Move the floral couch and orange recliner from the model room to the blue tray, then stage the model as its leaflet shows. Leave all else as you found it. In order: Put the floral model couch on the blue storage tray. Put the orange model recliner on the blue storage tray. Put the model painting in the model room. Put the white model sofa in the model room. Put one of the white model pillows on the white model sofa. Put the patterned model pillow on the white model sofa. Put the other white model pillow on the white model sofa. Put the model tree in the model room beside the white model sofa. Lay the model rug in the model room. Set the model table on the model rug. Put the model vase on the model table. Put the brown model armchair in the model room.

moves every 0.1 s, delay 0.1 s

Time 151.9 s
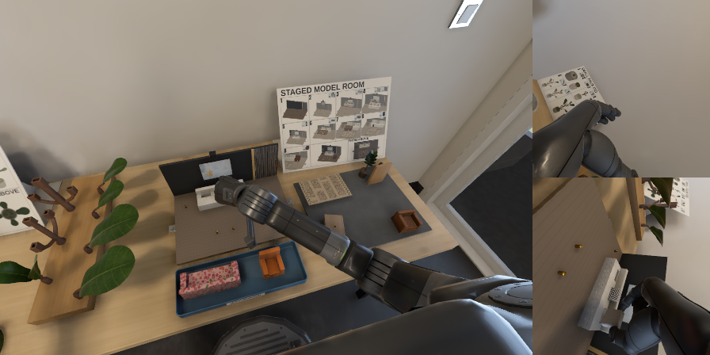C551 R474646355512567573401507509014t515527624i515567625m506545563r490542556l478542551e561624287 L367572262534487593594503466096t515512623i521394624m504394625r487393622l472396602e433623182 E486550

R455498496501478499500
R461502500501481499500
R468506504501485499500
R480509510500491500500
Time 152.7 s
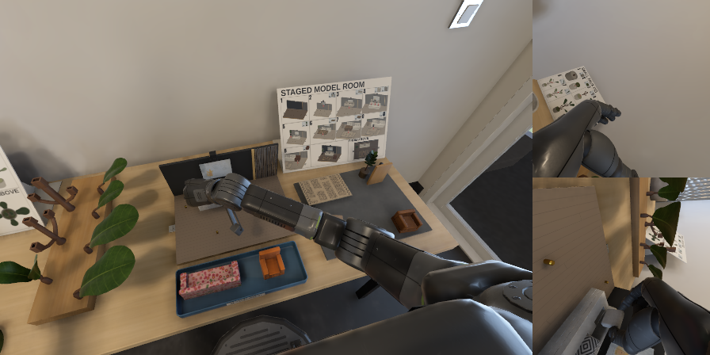C551 R450649357487565575404510475014t515527624i515567625m506545563r490542556l478542551e550615300 L367572262534487593594503466096t515512623i521394624m504394625r487393622l472396602e433623182 E486550

hold
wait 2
R502500500
hold
hold
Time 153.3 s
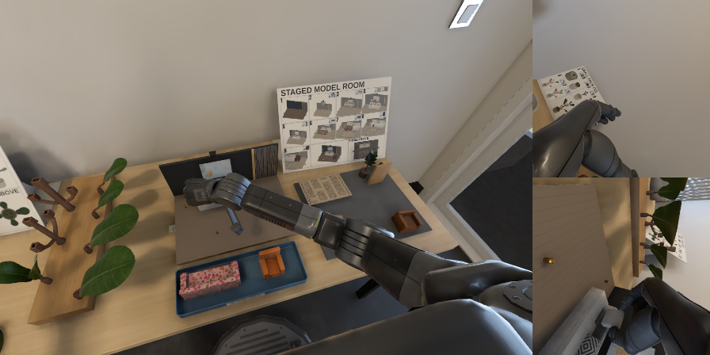C551 R450649357487565575404510475014t515527624i515567625m506545563r490542556l478542551e550616300 L367572262534487593594503466096t515512623i521394624m504394625r487393622l472396602e433623182 E486550

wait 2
R500501502501500500500
R500503503
R500504503501500499500
R500504503501500499500
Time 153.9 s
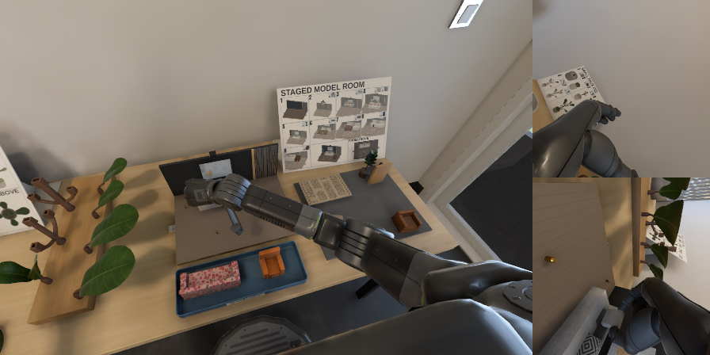C551 R450650358488565575404510475014t515527624i515567625m506545563r490542556l478542551e550616300 L367572262534487593594503466096t515512623i521394624m504394625r487393622l472396602e433623182 E486550

R500504502
R500504501
R500503500
R500501500
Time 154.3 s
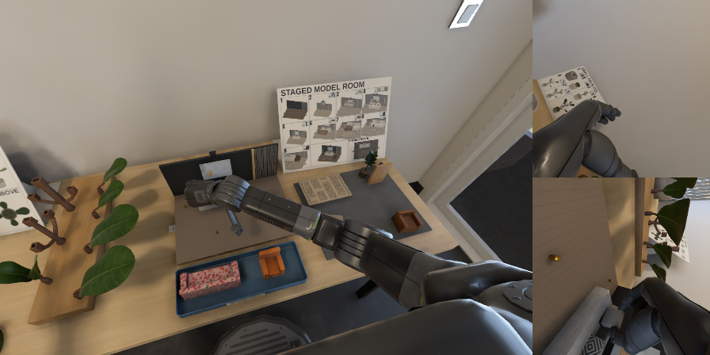C551 R450651358488564576404511475014t515527624i515567625m506545563r490542556l478542551e550616299 L367572262534487593594503466096t515512623i521394624m504394625r487393622l472396602e433623182 E486550

hold
R500500499
R500500498
hold
R501500501497499500500
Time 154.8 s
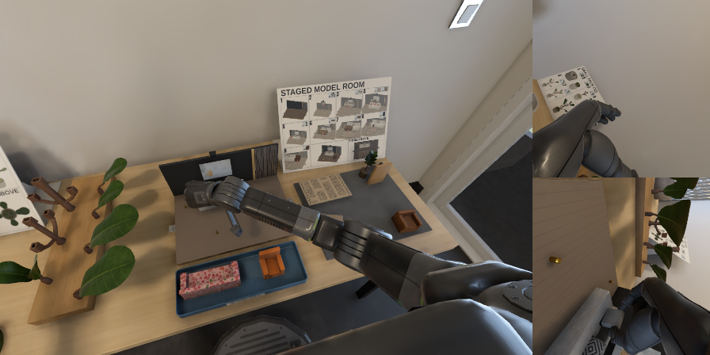C551 R450651358488564576404511475014t515527624i515567625m506545563r490542556l478542551e549616299 L367572262534487593594503466096t515512623i521394624m504394625r487393622l472396602e433623182 E486550

R501500503494499501500
R501500505490499501500
R501501506488499502500
R502501507486499502500
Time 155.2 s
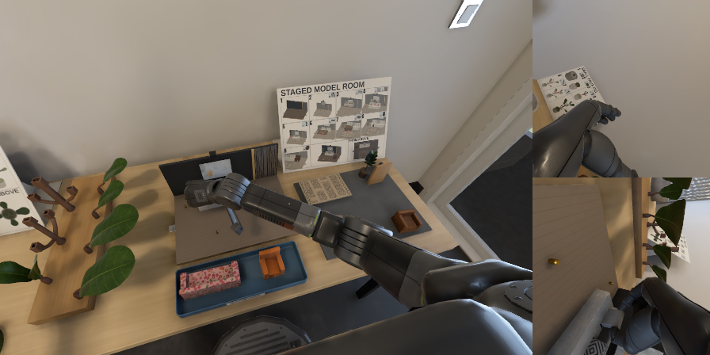C551 R450652358487569571404509474014t515527624i515567625m506545563r490542556l478542551e549615301 L367572262534487593594503466096t515512623i521394624m504394625r487393622l472396602e433623182 E486550

R502502507486500502500
R502502506489500501500
R501502504493500501500
R501502502t500512497i502489498r500501500
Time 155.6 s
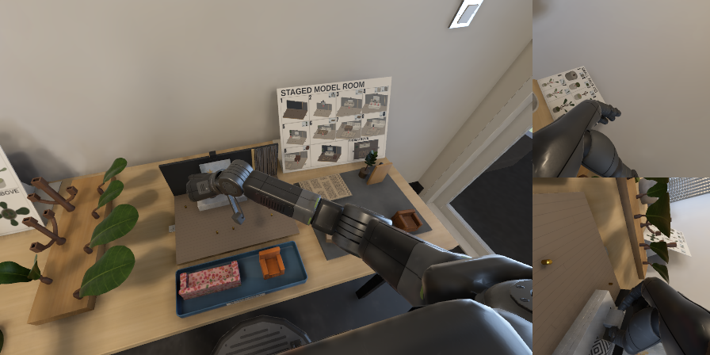C551 R450653360485580558404502472014t515527624i515567625m506545563r490542556l478542551e548610306 L367572262534487593594503466096t515512623i521394624m504394625r487393622l472396602e433623182 E486550

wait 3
Rt499509498i501491498
Rt500503499i500497499
Rt500499500i500501500
Rt500499500i500501500
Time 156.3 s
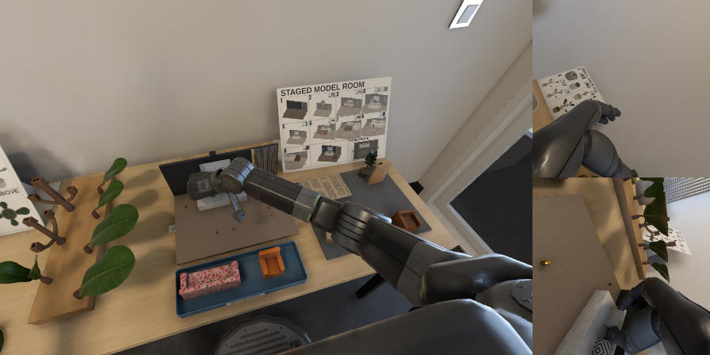C551 R450653360484581557404501472014t515527624i515568625m506545563r490543556l478542550e548610306 L367572262534487593594503466096t515512623i521394624m504394625r487393622l472396602e433623182 E486550

Rt500498500i500502500
Rt500497500i500502500
hold
Rt500497500i501502500
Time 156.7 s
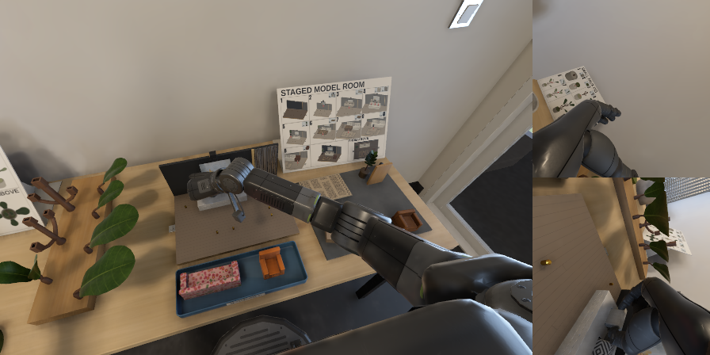C551 R450653360484581557404501472017t516525624i515571625m506545563r490543556l478542550e548610306 L367572262534487593594503466096t515512623i521394624m504394625r487393622l472396602e433623182 E486550

R501499501i500501500
R501494501t499497500
R501487501
R501481501
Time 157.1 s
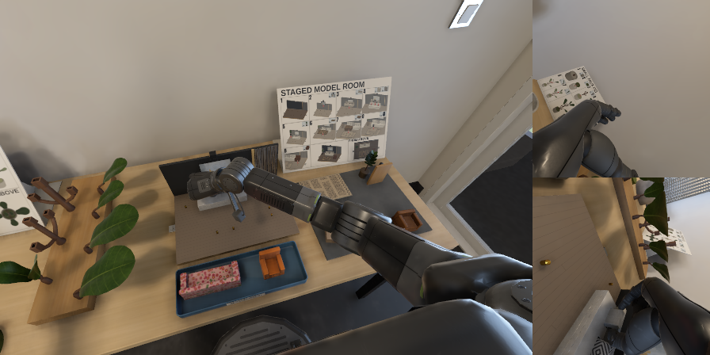C551 R450652360485581557404501472021t516523624i515572625m506545563r490543556l478542550e549610306 L367572262534487593594503466096t515512623i521394624m504394625r487393622l472396602e433623182 E486550

R500479501
R500485501m500499505r500498503l500499504
Rt500500501m500499506l500499503
Rm500500506r500498507l501498506
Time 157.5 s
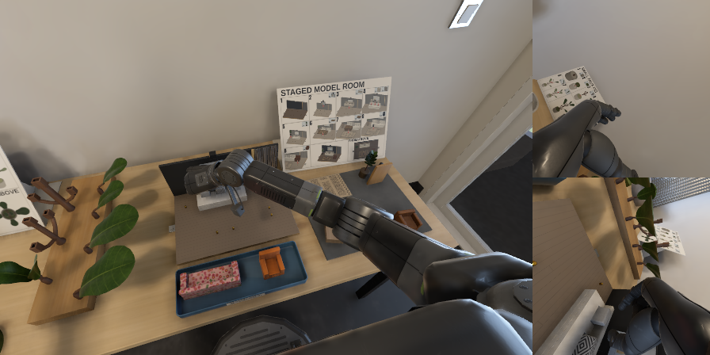C551 R450646360485581557404501472021t515522624i515572625m506544565r490542558l478541552e549608308 L367572262534487593594503466096t515512623i521394624m504394625r487393622l472396602e433623182 E486550

Rm500500506r500500504l500499502
Rm500500505r500500503l501498503
Rt500498500i500502500m500499504r500500501
Rt500491501i501510502m499500511
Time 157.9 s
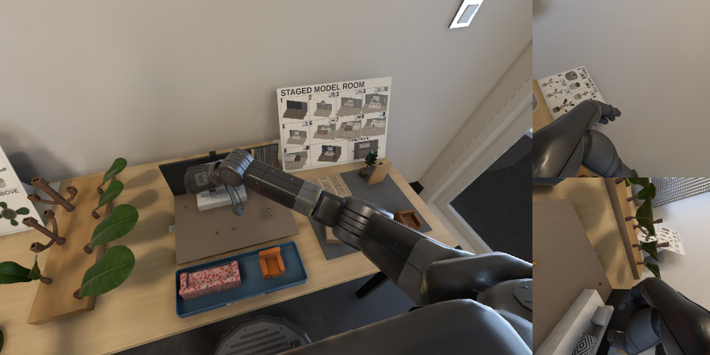C551 R450646360485581557404501472021t515522625i515572625m506544573r490541562l478539556e549608308 L367572262534487593594503466096t515512623i521394624m504394625r487393622l472396602e433623182 E486550

Rt500480502i503521502m498514536r500499501l501500501
Rt500472499i507527499m499536547r500500502l500500502
Rt500475497i505521498m499558539
Ri506513497m502545517r500500502
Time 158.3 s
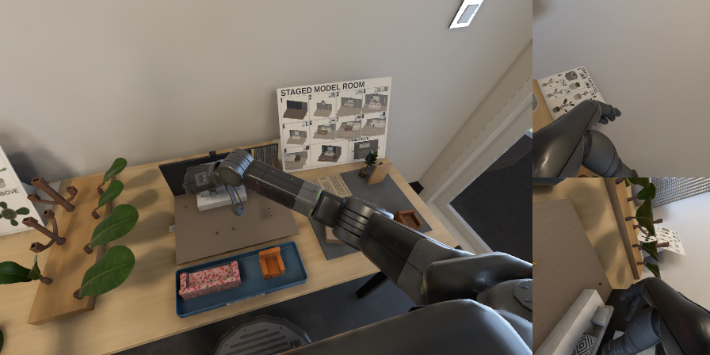C551 R450646360484581557404501472078t515495625i521600626m505577623r490541565l479538559e549608308 L367572262534487593594503466096t515512623i521394624m504394625r487393622l472396602e433623182 E486550

Rm502527502l500501501
Rm501512499
hold
R507499501t500505501i500491501m500492500
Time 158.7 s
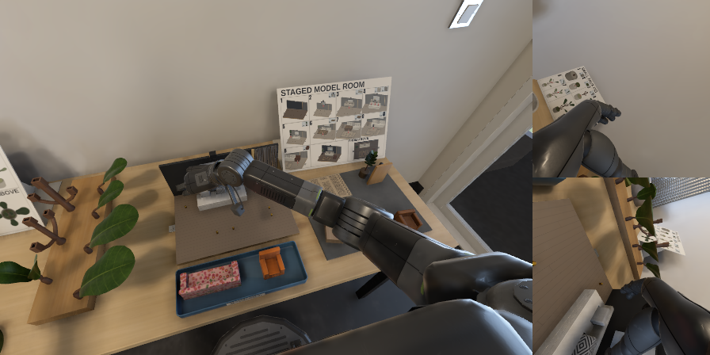C551 R450646360484581557404501472096t515488623i524605624m506606625r490540566l478539560e549608308 L367572262534487593594503466096t515512623i521394624m504394625r487393622l472396602e433623182 E486550

R517497503500501500500t500511501i500485501m500488500
R531495507500502500500t500514501i500486501m500488500
R543494510501503500500t500513500i500488500m500489500
R552493511501503501500t500512500i500495500m500488500
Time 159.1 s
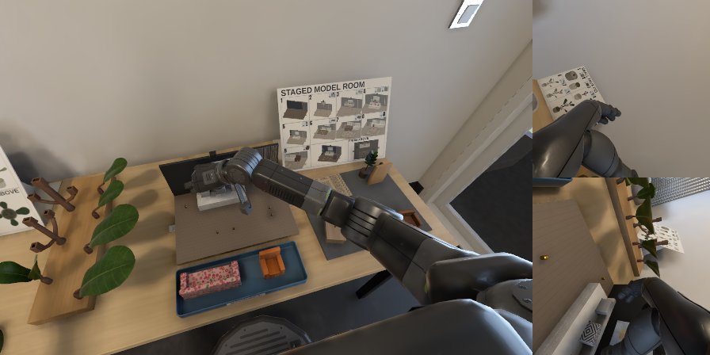C551 R457645361485580558404501473076t515500624i524590626m506593625r490540566l478539560e554608308 L367572262534487593594503466096t515512623i521394624m504394625r487393622l472396602e433623182 E486550

R557492512502503501500t500506500i500496500m500495500
R558491512502503501500t500506500i500496500m500495500
R557491512502503500500t500504500i500497500m500499500
R557491513501503500500t500501500i500499500m500498500
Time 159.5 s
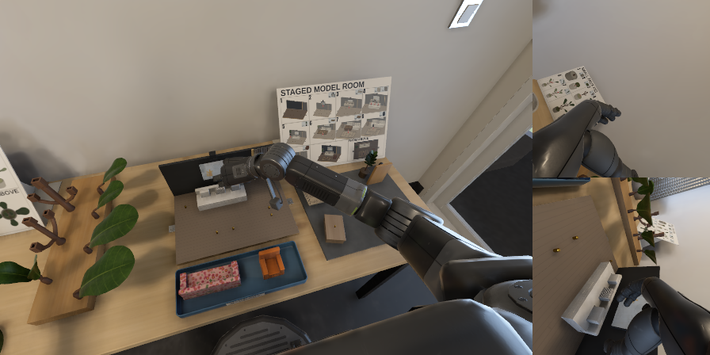C551 R478642365487579560403501477059t515510624i524584626m506584625r490540566l478539560e571607306 L367572262534487593594503466096t515512623i521394624m504394625r487393622l472396602e433623182 E486550

R558491513501503500500t500503500i500499500m500498500
R559491513501503500500t500508500i499496500m500496500r500500498l501500498
R558492512502503500500t500501500i500499500m500499500r500500501l501500500
R558492512502504500500t500498500m500501500r500500501
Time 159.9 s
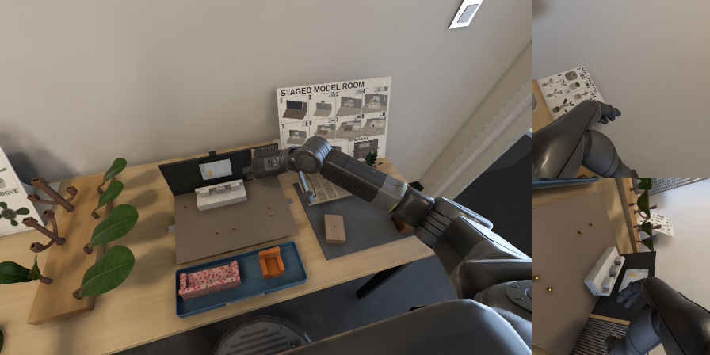C551 R502638371489577562402501482050t515516624i523581626m506581625r490540565l479539559e592601301 L366572262534487593594504466096t515512623i521394624m504394625r487393622l472396602e433623182 E486550

R557491512502504500500l500500501
R558491513501503500500
R557492513501503500500
R558492513501503501500
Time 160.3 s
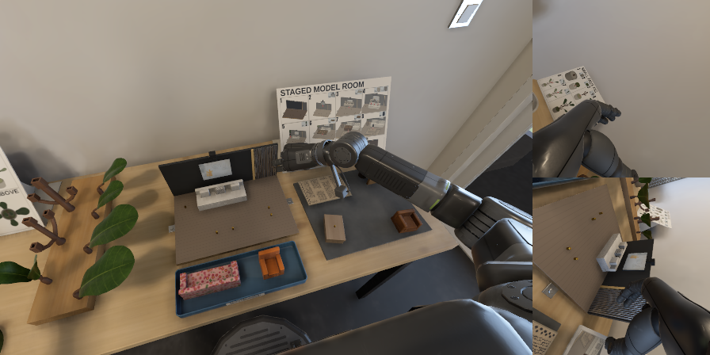C551 R521635375491576564401501485055t515512624i524582626m506582625r490540566l479539560e602595297 L366572262534487593594504466096t515512623i521394624m504394625r487393622l472396602e433623182 E486550

R557492512502504501500
R557491513
R557491513502503500500
R558491513502503500500
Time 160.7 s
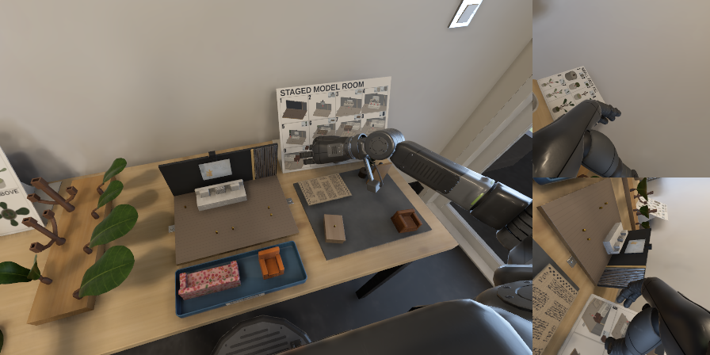C551 R542632379493574566401500489055t515512624i524582626m506582625r490540566l479539560e613587291 L366572262534487593594504466096t515512623i521394624m504394625r487393622l472396602e432623182 E486550

R557492513502504500500
R556492513501504500500
R557492513501504500500
R555492512501503500500
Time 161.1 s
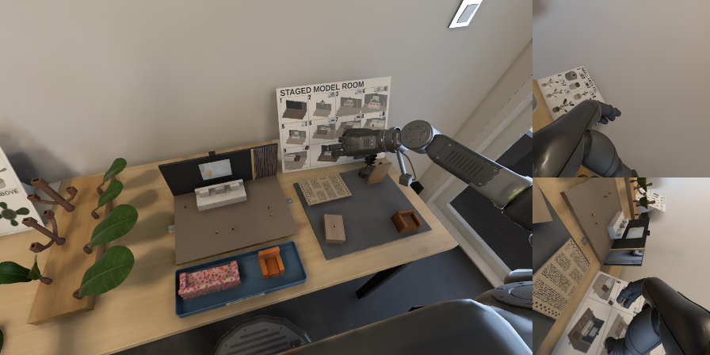C551 R567628384496573569400500495055t515512624i524582626m506582625r490540566l479539560e620581285 L366572262534487593594504466096t515512623i521394624m504394625r487393622l472396602e432623182 E486550

R552492511502503500500
R545495510
R538501509501502500500
R528508507500502500500
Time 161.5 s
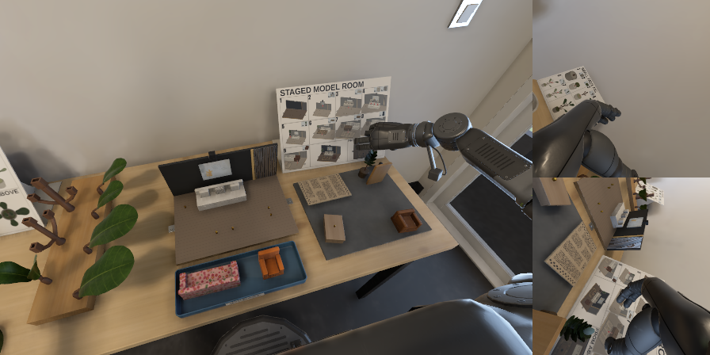C551 R583626388498571570400500497055t515512624i524582626m506582625r490540566l479539560e621579283 L366572262534487593594504466096t515512623i521394624m504394625r487393622l472396602e432623182 E486550

R516515504
R506514502
R501509501
hold
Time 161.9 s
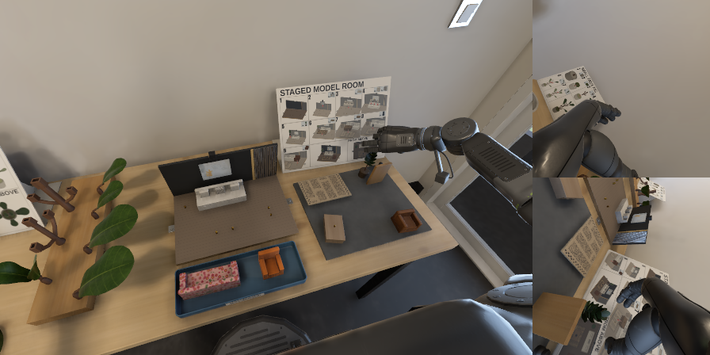C551 R589631389498571570400499499055t515512624i524582626m506582625r490540566l479539560e620583283 L366571262534487593594504466096t515512623i521394624m504394625r487393622l472396602e432623182 E486550

hold
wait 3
R497499501
hold
hold
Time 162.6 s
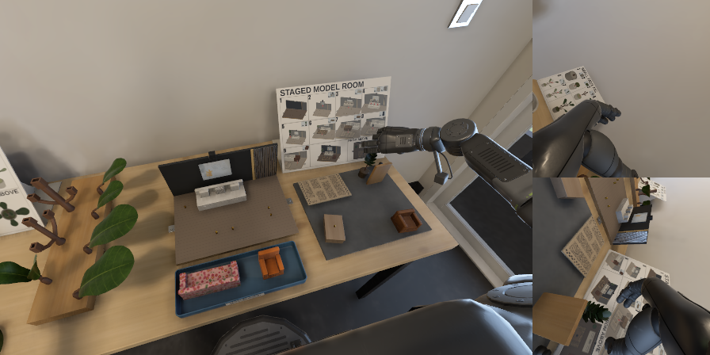C551 R589631389499571570400500499055t515512624i524582626m506582625r490540566l479539560e620583283 L366572262534487593594504466096t515512623i521394624m504394625r487393622l472396602e432623182 E486550

hold
R498509501501500499500
R498519501
R498528501
R499527501
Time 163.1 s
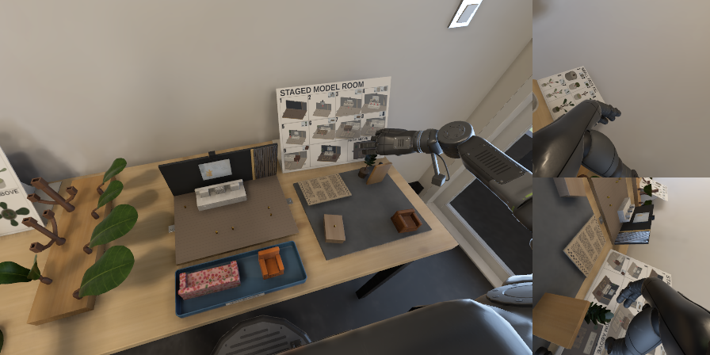C551 R589635389499571571400500499055t515512624i524582626m506582625r490540566l479539560e618586283 L366572262534487593594504466096t515512623i521394624m504394625r487393622l472396602e432623182 E486550

R499524501
R499518501
R499510501
Re500499500
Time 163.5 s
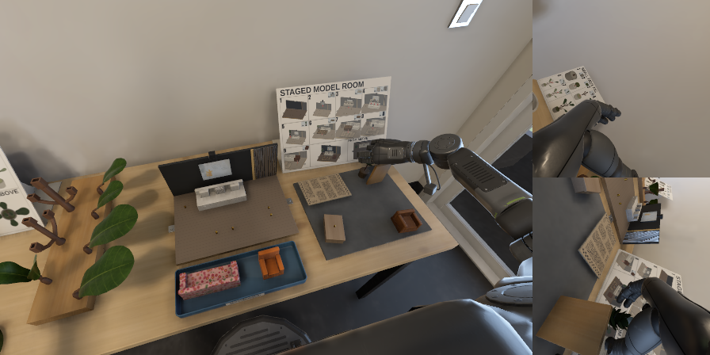C551 R589643389499571571400500499055t515512624i524582626m506582625r490540566l479539560e616590284 L366572262534487593594504466096t515512623i521394624m504394625r487393622l472396602e432623182 E486550

hold
hold
hold
Rt500506500i500494500m500494500
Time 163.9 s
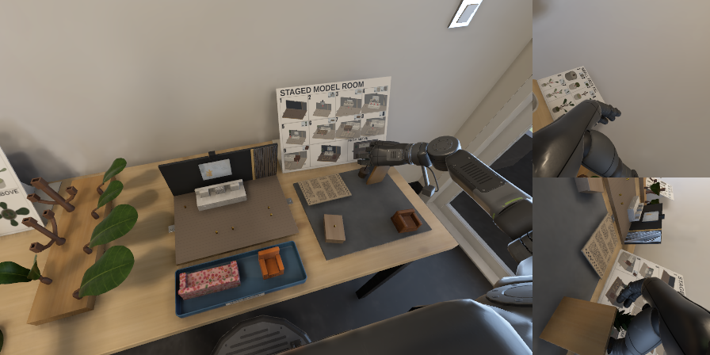C551 R589644389499571571400500499055t515512624i524582626m506582625r490540566l479539560e616590284 L366572262534487593594504466096t515512623i521394624m504394625r487393622l472396602e432623182 E486550

Rt500512500i500489500m500489500
Rt500512500i500488500m500488500
Rt500511500i500489500m500488500
Rt500498500i500499500m500495500
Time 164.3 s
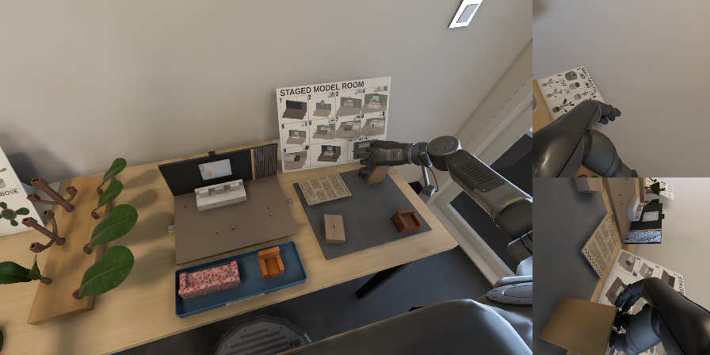C551 R589644389499571571400500499036t515521625i524572626m506572626r490540566l479539560e616590284 L366572262534487593594504466096t515512623i521394624m504394625r487393622l472396602e432623182 E486550

Rt501503499i499498499m500500499r500500499
Rt501511497i499496498m500499498r500500497l500500498
Rt501517496i499494498m500496498
Rt501515497i499493499r500500497l501500497
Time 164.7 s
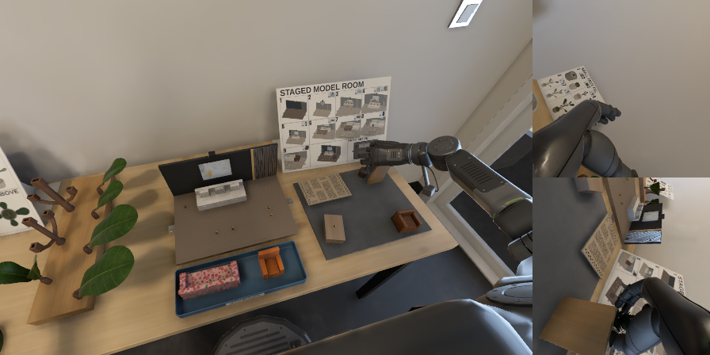C551 R589644389499571571400500499035t515521624i524572625m506571625r490540564l479539559e616590284 L366572262534487593594504466096t515512623i521394624m504394625r487393622l472396602e432623182 E486550

Ri499491498m500493498r500500497
Rr500500497l501501497
Rr500500497
hold
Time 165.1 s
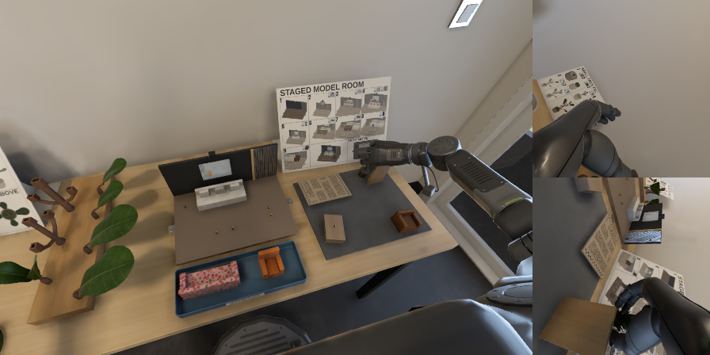C551 R589644389499571571400500499034t515522624i524571625m506570625r490540561l479540555e616590284 L366572262534487593594504466096t515512623i521394624m504394625r487393622l472396602e432623182 E486550

R499498501i499492499r500500497l500500498
R499488501
R497475500
R487464498500499500500r499501498l500501498
R473463494500498500500
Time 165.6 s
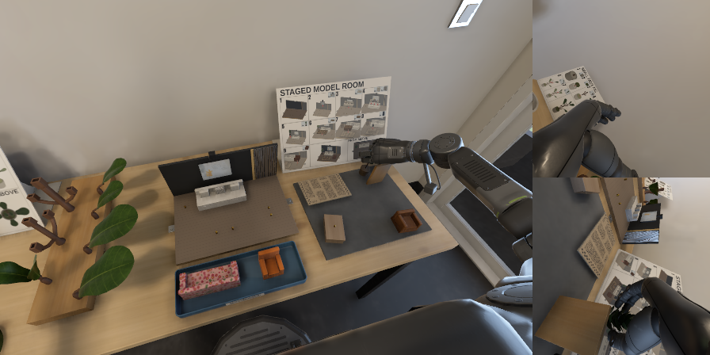C551 R589640389499571571400500499034t515522624i524571626m506570625r491540558l479540553e617587283 L366571262534487593594504466096t515512623i521394624m504394625r487393622l472396602e432623182 E486550

R456472491500496500500
R445485488500494500500t501514497r500502499l500501499e503492502
R439495487500494500500e498498505
R438496487500494500500e495501508
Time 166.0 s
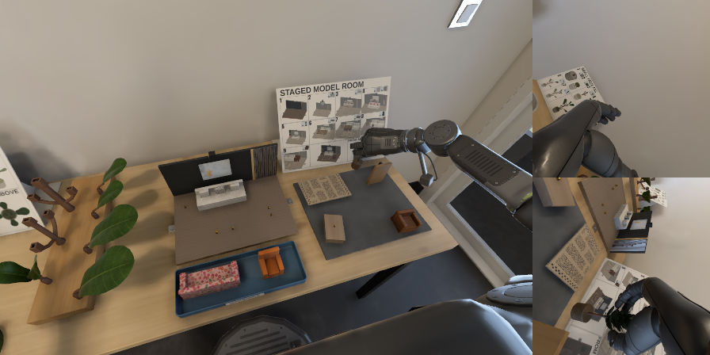C551 R572630385496571571400501493034t515522624i524571626m506570625r490542556l478542551e620582284 L366571262534487593594504466096t515512623i521394624m504394625r487393622l472396602e432623182 E486550

R437496487500494501500e492506510
R437496487500493501500
R438497486500493500500
R439496487500494500500
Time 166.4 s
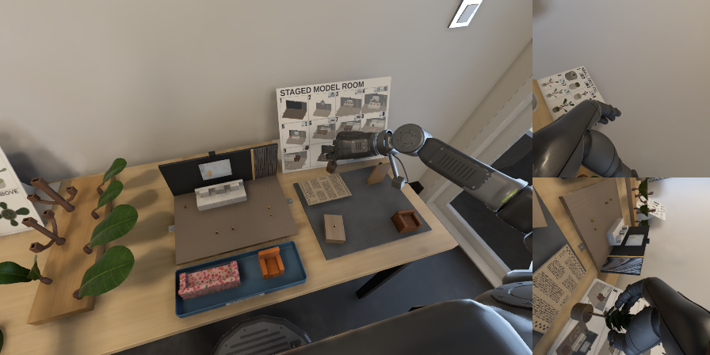C551 R552629380491571570401500487034t515522624i524571626m506570625r490543556l478542551e618583286 L366572262534487593594504466096t515512623i521394624m504394625r487393622l472396602e432623182 E486550

R438497486500494500500
R438497487500494500500
R438497487500494500500
R439496487500494500500
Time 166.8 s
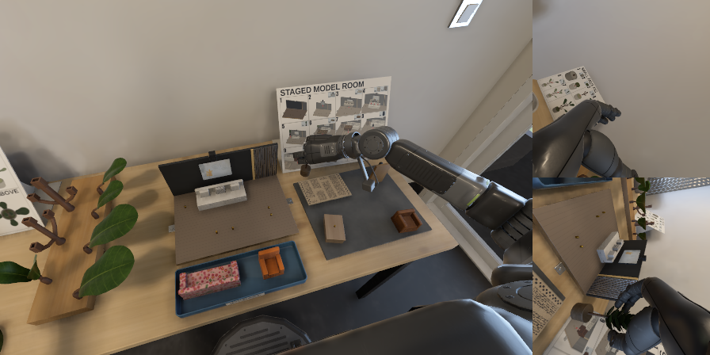C551 R526627374485570569402501478034t515522624i524571626m506570625r490543556l478542551e608591294 L366571262534487593594504466096t515512623i521394624m504394625r487393622l472396602e432623182 E486550

R439496486500494501500
R439496487500494501500
R438497487500494500500
R438497487500494500500
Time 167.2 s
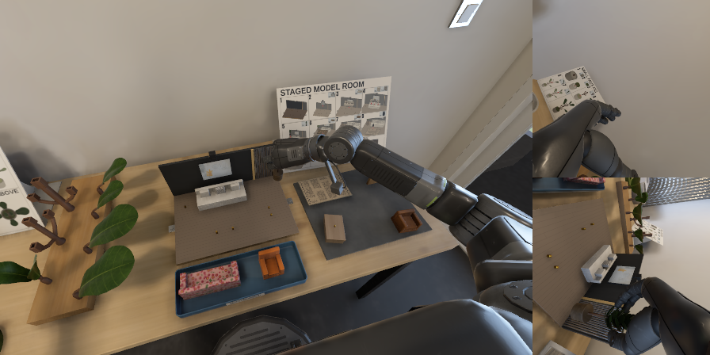C551 R506626370480570568404500472034t515522624i524571626m506570625r490543556l478542551e599596300 L366572262534487593594504466096t515512623i521394624m504394625r487393622l472396602e432623182 E486550

R439497486500494500500
R439496486500494500500
R440497486500494500500
R440496487500494500500
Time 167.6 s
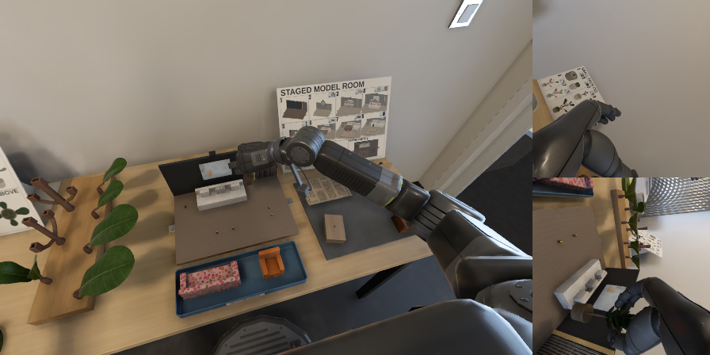C551 R483625364475570567407501464034t515522624i524571626m506570625r490543556l478542551e583601306 L367572262534487593594503466096t515512623i521394624m504394625r487393622l472396602e433623182 E486550

R440497487500494500500
R440496487500494500500
R439497486500494501500
R440498486500494501500
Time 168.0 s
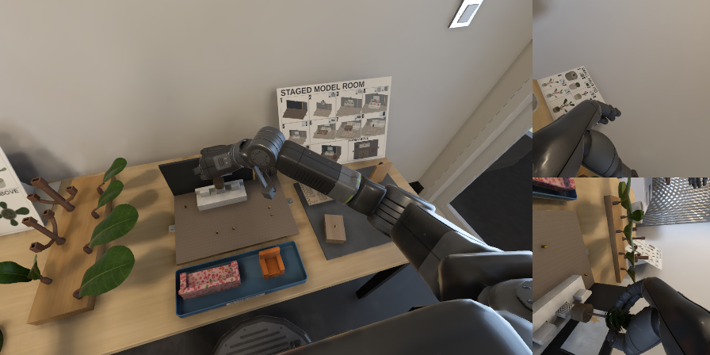C551 R460624359470570564410501457034t515522624i524571626m506570625r490543556l478542551e565603311 L367572262534487593594503466096t515512623i521394624m504394625r487393622l472396602e433623182 E486550

R445507487500494501500
R453515490500495500500
R467527493500496500500
R479531496
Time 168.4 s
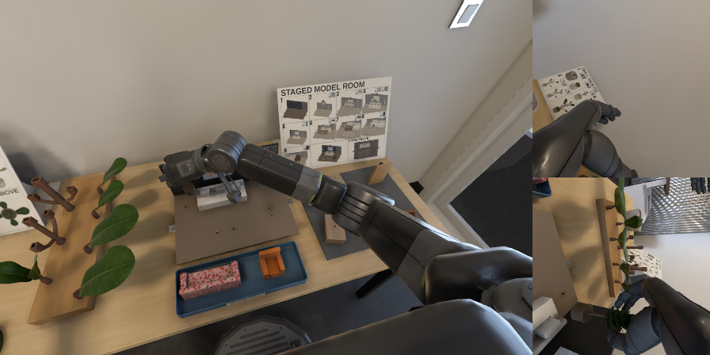C551 R437627354465571562413501450034t515522624i524571626m506570625r490543556l478542551e544603312 L367572262534487593594503466096t515512623i521394624m504394625r487393622l472396602e433623182 E486550

R492531498
R498525499
R501515500
hold
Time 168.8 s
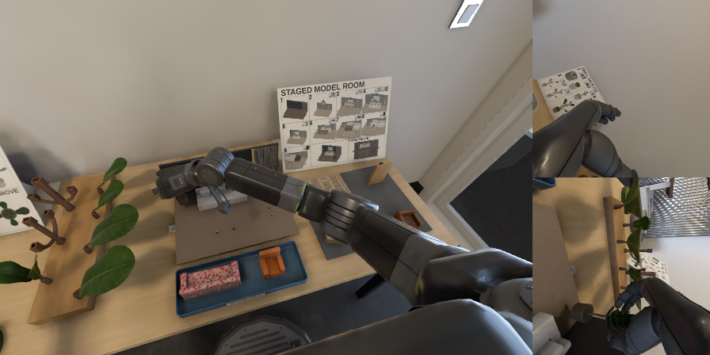C551 R433637353465570561414501449034t515522624i524571626m506570625r490543556l478542551e542605310 L367572262534487593594503466096t515512623i521394624m504394625r487393622l472396602e433623182 E486550

hold
hold
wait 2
R502500501
R503500501
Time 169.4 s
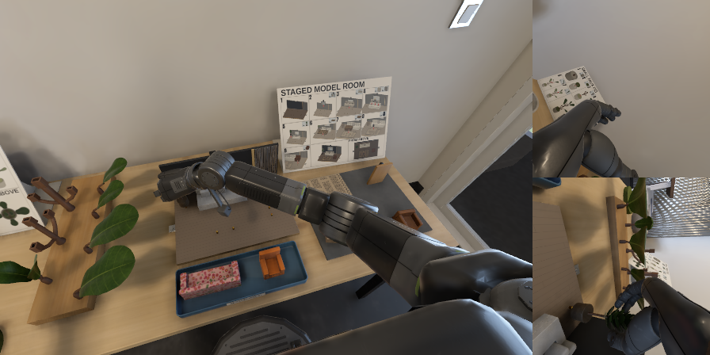C551 R433639353464570562414501449034t515522624i524571626m506570625r490543556l478542551e542606309 L367572262534487593594503466096t515512623i521394624m504394625r487393622l472396602e433623182 E486550

hold
R502499500
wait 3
R501499501499500500500
R500499501497500499500
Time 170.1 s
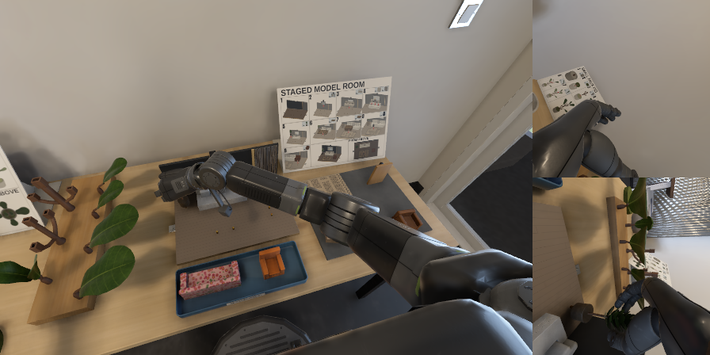C551 R433639352464570562414501449034t515522624i524571626m506570625r490543556l478542551e542606309 L367572262534487593594503466096t515512623i521394624m504394625r487393622l472396602e433623182 E486550

R500498502495500498500t500514497i500492498
R499498502495500498500
R499499502496500499500
R500502501
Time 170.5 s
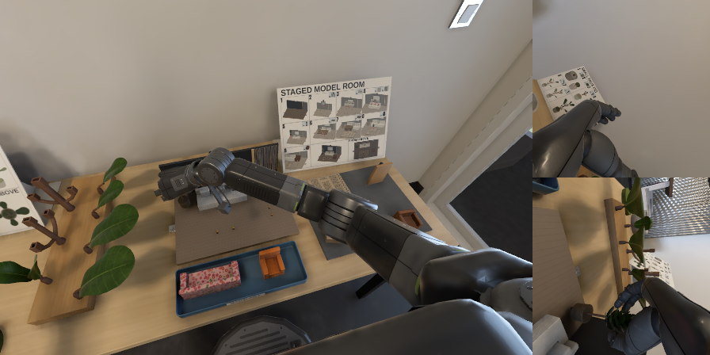C551 R433639353466574558414500449034t514522624i525571625m506570625r490543556l478542551e541604310 L367572262534487593594503466096t515512623i521394624m504394625r487393622l472396602e433623182 E486550

R501505500
R501505500
R501505500
R500505501
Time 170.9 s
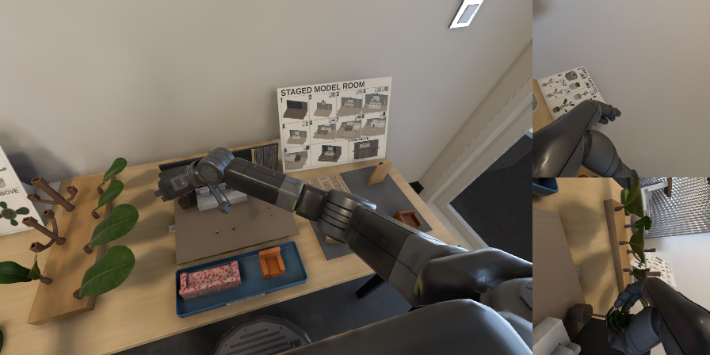C551 R433641353466575557414499449034t514522624i525571625m506571625r490543556l478542551e540604310 L367572262534487593594503466096t515512623i521394624m504394625r487393622l472396602e433623182 E486550

R501506501
R501506501
R501504501
Rt502514497
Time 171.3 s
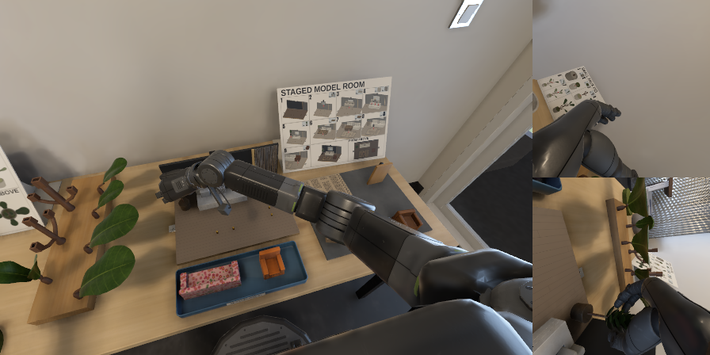C551 R433642353466575557414499449034t514522624i525571625m506570625r490543556l478542551e540605309 L367572262534487593594503466096t515512623i521394624m504394625r487393622l472396602e433623182 E486550

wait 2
Rt501507499i499496499m500497499
Rt499500500i500500501m500500501
Rt500499500i500501500m500501500
Rt500499500i500502500m500502500
